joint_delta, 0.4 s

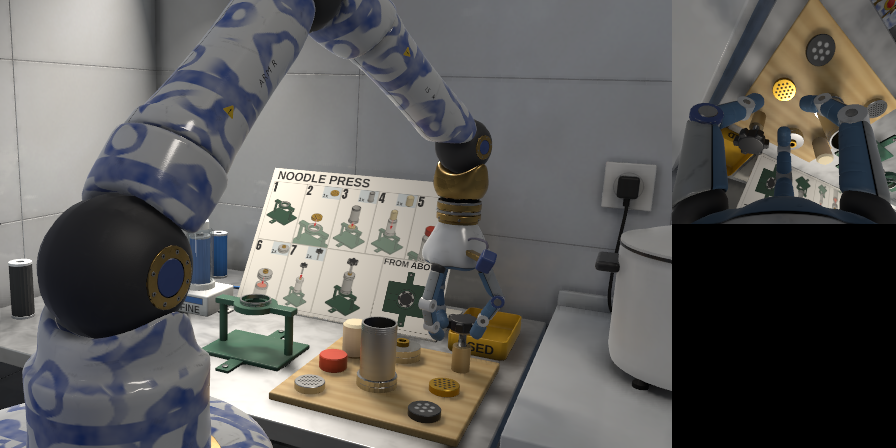R joints 4 39 -20 91 14 53 -125, 543 -155 892, -1 -1 -100, -13 99 -1, 45, tips 0 -34 146, 25 14 145, -25 14 145. Torso joints 508. Base. Camera -317 -340 1202, 90 38 -19, 40 -92 4

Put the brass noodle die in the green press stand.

R500500500500500500500510t500499500i506503501m494503501 B500500500
